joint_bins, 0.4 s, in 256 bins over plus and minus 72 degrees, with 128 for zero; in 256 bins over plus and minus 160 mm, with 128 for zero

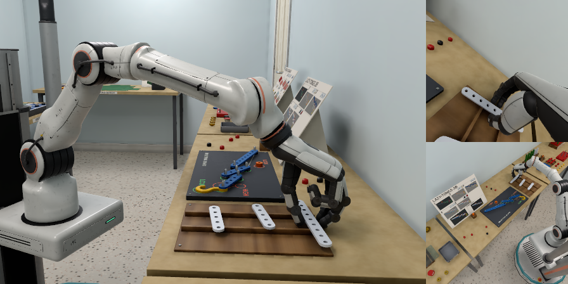R joints 8 34 69 15 54 -63, 816 -2 23, 4 2 -100, 89 45 5, 28, tips 21 42 177, 34 91 178, 9 91 178, -14 57 94, -30 55 85. Torso joints 301. Base. Camera 937 -797 372, -40 89 -24, 91 41 1

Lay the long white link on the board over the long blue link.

128 128 128 128 128 128 34 129 132 128 128 124 128 128 124 128 128 128 128 128 128 128 128 128 128 128
